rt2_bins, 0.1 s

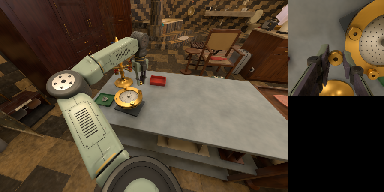R 762 -11 151, 0 0 -100, -60 80 0, 23. Base. Head -3 44. Camera 238 -5 525, 72 -4 -69, -5 -100 0

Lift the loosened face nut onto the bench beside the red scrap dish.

0 137 115 120 128 128 98 255 128 128 128 128 128
